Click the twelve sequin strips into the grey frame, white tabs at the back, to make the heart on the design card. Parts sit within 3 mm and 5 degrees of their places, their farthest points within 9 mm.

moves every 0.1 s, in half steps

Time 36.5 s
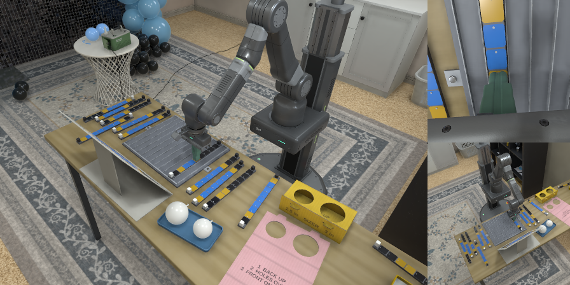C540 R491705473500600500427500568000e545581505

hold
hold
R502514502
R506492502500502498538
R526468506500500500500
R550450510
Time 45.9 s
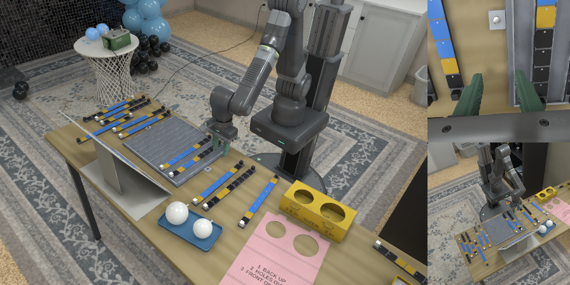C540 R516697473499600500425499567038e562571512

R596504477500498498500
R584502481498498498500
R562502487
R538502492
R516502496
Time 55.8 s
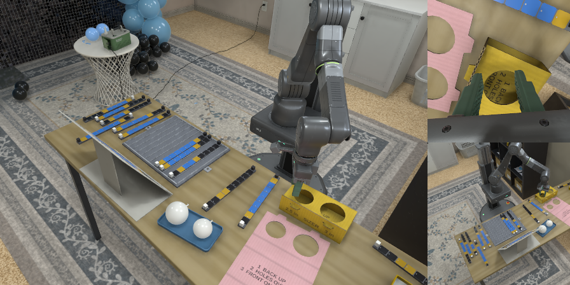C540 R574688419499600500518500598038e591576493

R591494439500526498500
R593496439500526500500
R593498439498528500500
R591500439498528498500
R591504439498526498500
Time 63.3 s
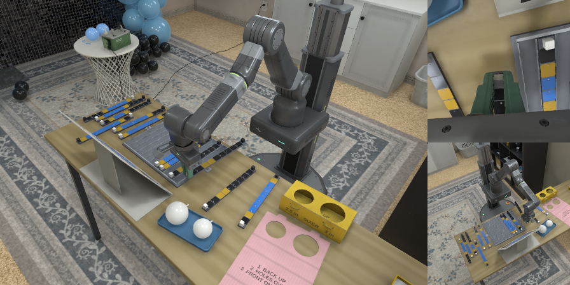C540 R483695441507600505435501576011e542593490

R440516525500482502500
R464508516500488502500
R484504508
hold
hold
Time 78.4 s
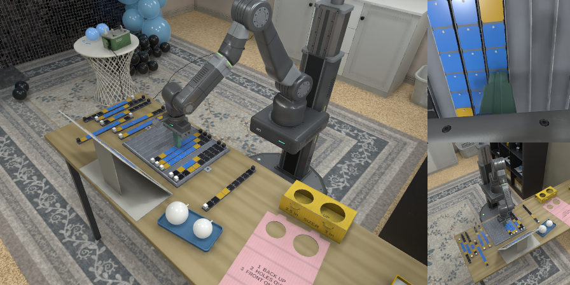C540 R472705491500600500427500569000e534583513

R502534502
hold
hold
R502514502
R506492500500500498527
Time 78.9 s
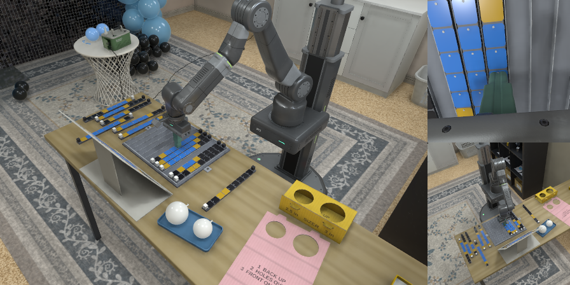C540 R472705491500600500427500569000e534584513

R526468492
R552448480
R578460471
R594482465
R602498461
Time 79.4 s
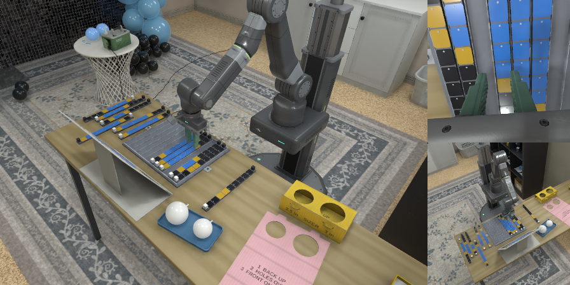C540 R489697484500600500427500569027e547576514

R604502461
R602502461
R602502461
R602502461
R602504461
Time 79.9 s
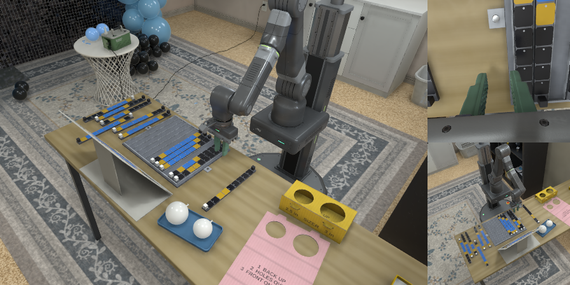C540 R517697473500600500427500569027e562571512

R602504461
R600502461
R592502465
R582502469
R560502479
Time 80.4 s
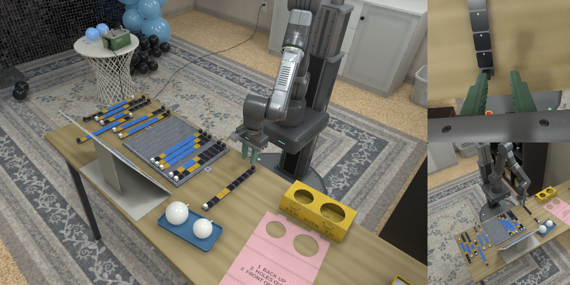C540 R541698464500600500427500569027e575568511

R536502486
R516502494
hold
hold
hold
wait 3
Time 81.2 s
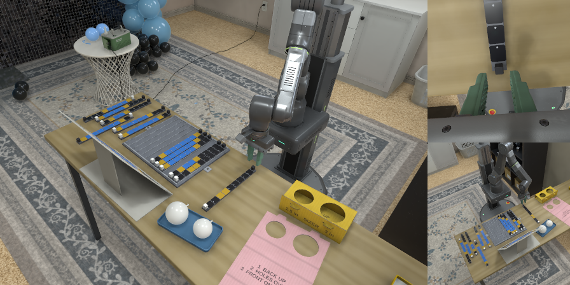C540 R544698462500600500427500569027e577568510

hold
R498514502
R498528502
R500538502
R500538502
R500530502
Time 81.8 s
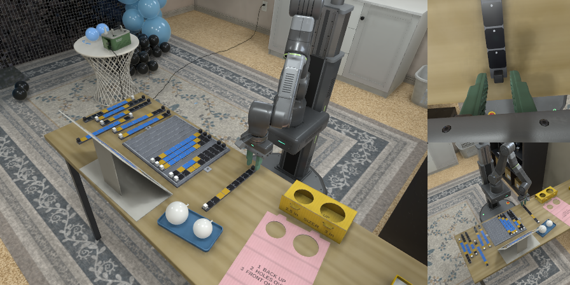C540 R544703462500600500427500569027e575571505

R500520502
hold
hold
R500502502500500502473
hold
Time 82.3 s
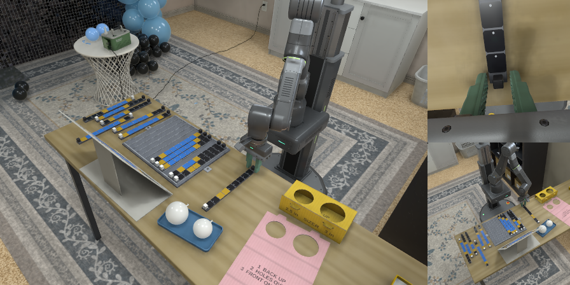C540 R544707463500600500427500569027e575572503

hold
hold
hold
hold
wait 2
R500488502
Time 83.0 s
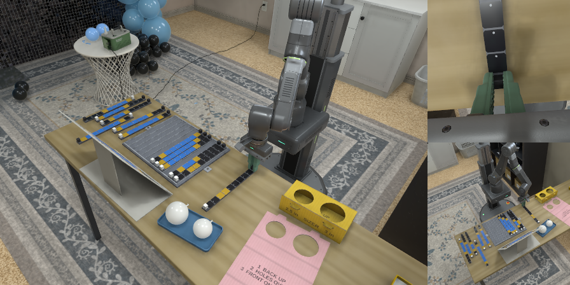C540 R544707463500600500427500569011e575572503

R498474504498500502500
R488456516492500506500
R474446534490500508500
R455456558492500508500
R439478575496500506500
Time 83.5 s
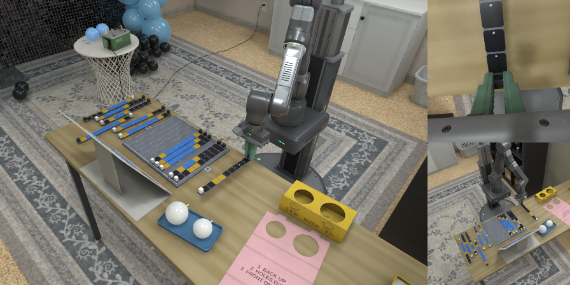C540 R538696469495600495427500569011e577566517

R431496583
R427502583
R423504581
R421502579
R419502577
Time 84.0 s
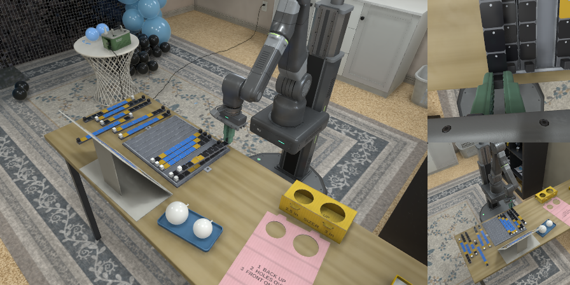C540 R519695491494600494427500569011e569565525

R419504577
R419506577
R417506575
R417504575
R419504575
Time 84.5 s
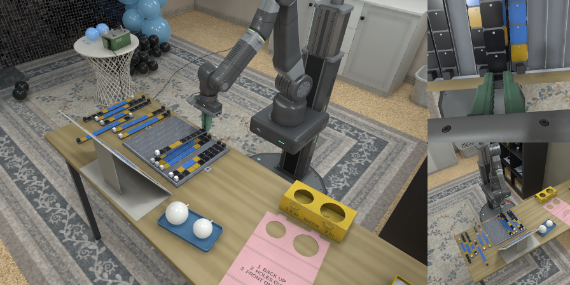C540 R497696511494600494427500569011e557567530

R419506575
R419506575
R419504577
R421504575
R427504569
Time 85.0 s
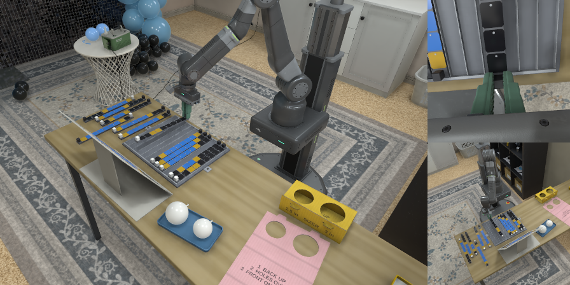C540 R475697531494600494427500569011e542572537

R435502559
R454502544
R474502528
R490500512
R498500504
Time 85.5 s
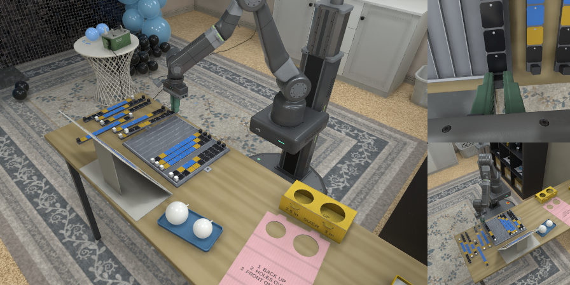C540 R464697541494600494427500569011e535575541

hold
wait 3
R504500498
hold
hold
hold
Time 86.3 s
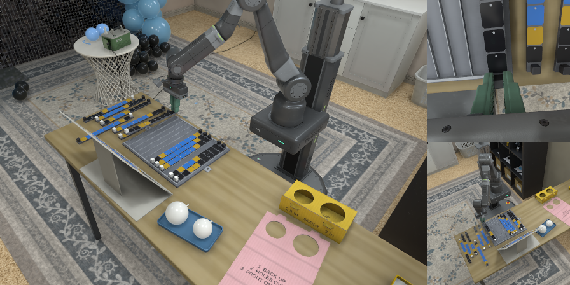C540 R464697541494600494427500569011e535575541

R502512498502500498500
R502526496504500496500
R500532496504500494500
R500528498504500496500
R502522500
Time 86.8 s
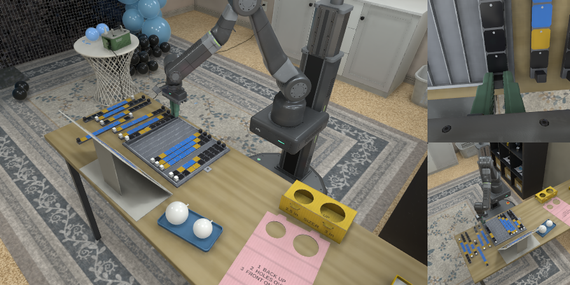C540 R464703540498600497427500569011e530579539

R504514500
R504508502
R506504504502500498500
R504502502
R504502500504498496510
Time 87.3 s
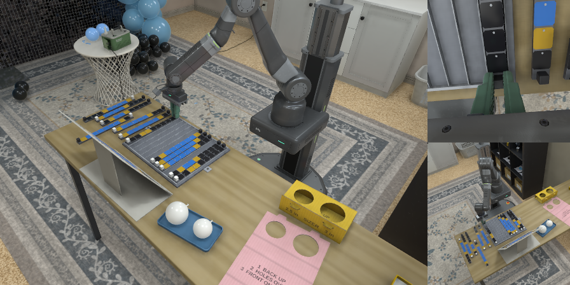C540 R465705541499600498427500569011e529580539

R504500500504498496506
R504500500502500498500
hold
hold
hold
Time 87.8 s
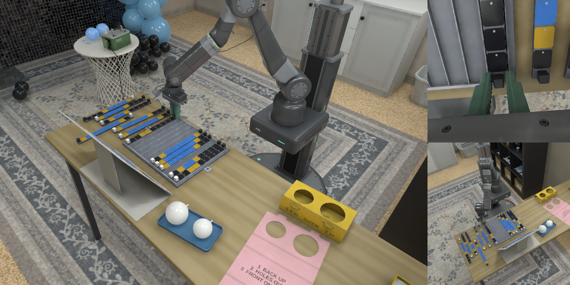C540 R465705541500600500427500569017e529580538

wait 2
R492494490
R478488474
R456486452
R439488433500500500483
R429494423
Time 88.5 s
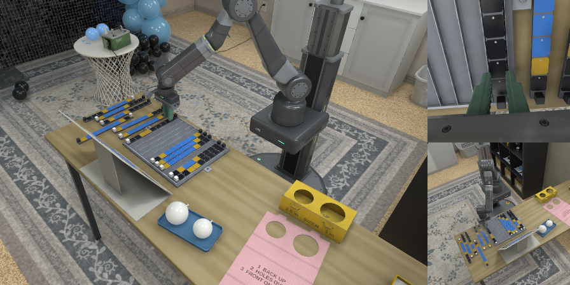C540 R458702534500600500427500568017e525583534

R431500425
R447508441
R464514460
R482518480
R496520494
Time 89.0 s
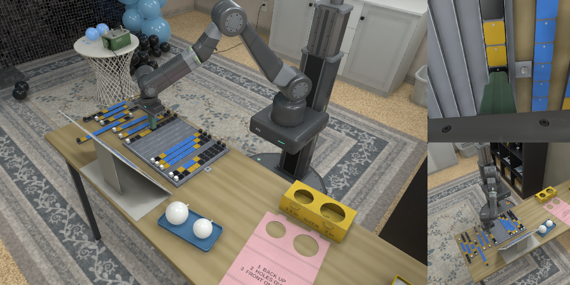C540 R443704518501600500427500568000e517592526

R502518500
R504520500
R504526500
R504532500
R504534500
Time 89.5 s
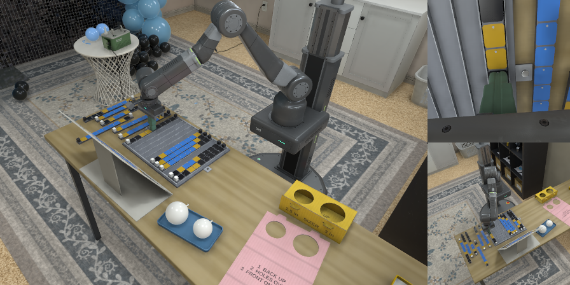C540 R443705518500600500427500568000e517593526

hold
hold
R504512500
R504490504500500500538
R510468520500500500500
R520450542
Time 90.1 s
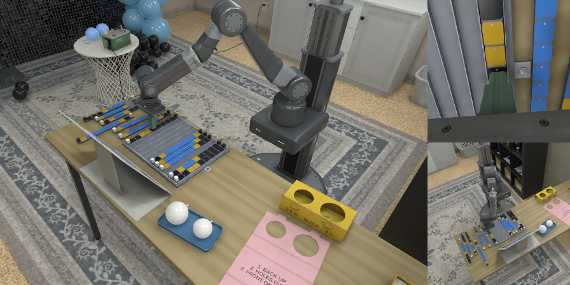C540 R443703519500600500427500568000e518591527

R527462566
R533482582500502500500
R535496588
R535502586
R533504578
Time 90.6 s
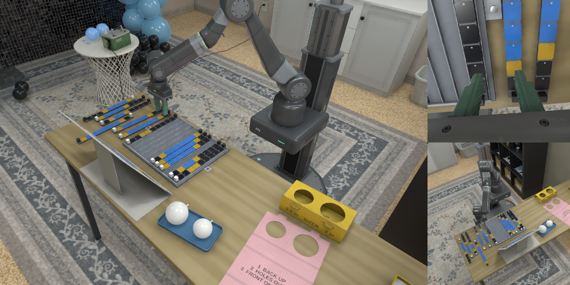C540 R451697540500600500428500569038e524583538

R527504566
R520500546500502500500
R514502528
R508502514
hold
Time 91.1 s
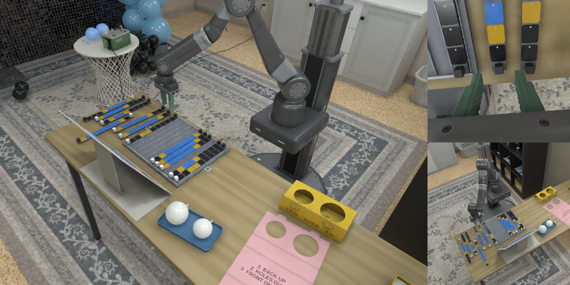C540 R456698551500600499428501570038e526581544

hold
hold
R502512498500500500489
R500526498
R500536498
R500538498
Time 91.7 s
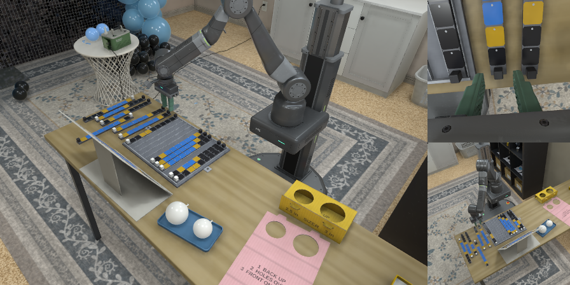C540 R455702551501600500428501570027e524583543

R502530498
R502520500
hold
hold
R502500500500500502473
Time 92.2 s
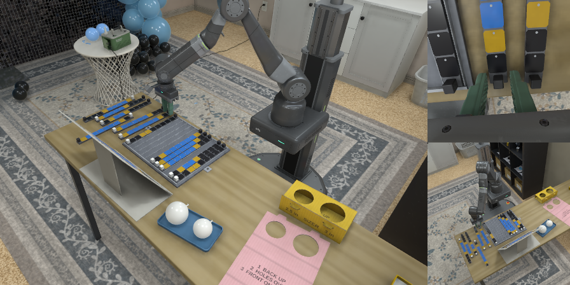C540 R455707551500600500428501570027e521585543

hold
hold
hold
hold
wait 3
R502488500
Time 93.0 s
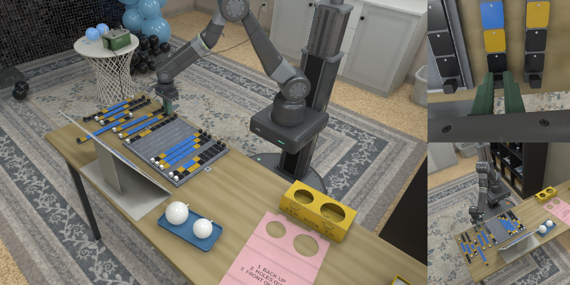C540 R455706551500600500428500570011e522585543

R504474496
R514456486494500506500
R528446470490500510500
R550456450492498510500
R569480433496498504500
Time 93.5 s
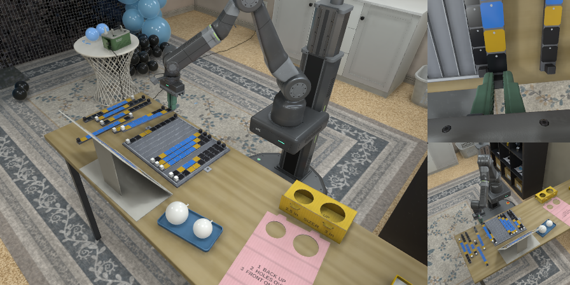C540 R461696545494600495428500569011e533577542

R579498425498498502500
R579504427498498500500
R575506433
R565506441
R548504456
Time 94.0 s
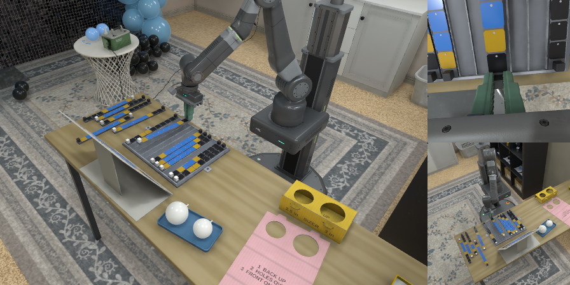C540 R481696525494600494427500569011e546570535

R530502474498498500500
R514502488
hold
hold
hold
R500512498504500498500
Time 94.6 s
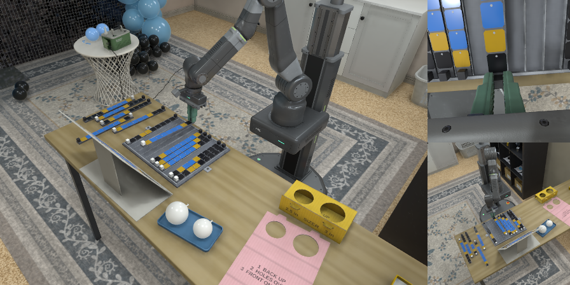C540 R484697523494600493427500568011e548570534

R498524498506500496500
R498532498506500496500
R500530500504500496500
R502522500
R502514500
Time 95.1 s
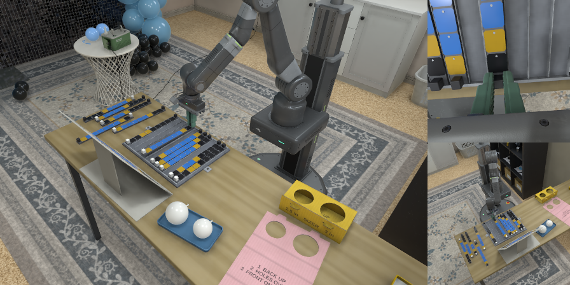C540 R483703522498600498427500568011e542573531

R504508502
R506506502502500500500
R504504502504500498500
R502502500504500496510
R502500500502500496506
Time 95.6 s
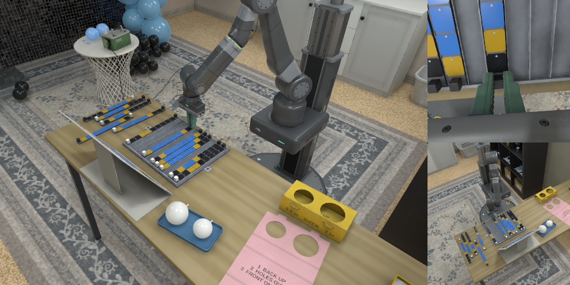C540 R484704523499600500427499568011e541574530

hold
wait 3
R502502500
hold
hold
hold
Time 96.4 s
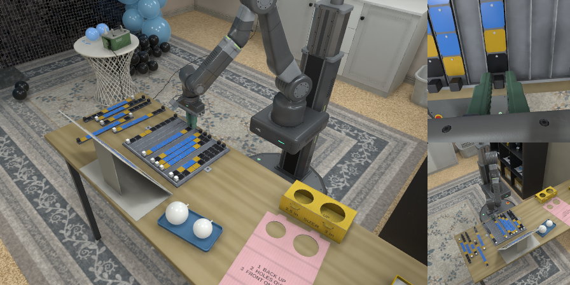C540 R484704523500600500427500568017e541574530

R492494490
R478488476
R456488452
R439490433500500500483
R431494423
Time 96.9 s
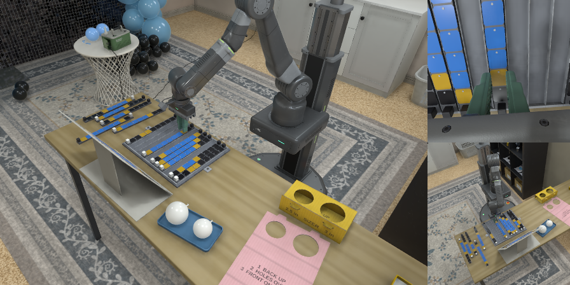C540 R473702511500600500427500568017e537577525

R431498425
R447508441
R464516462
R482520480
R494520492
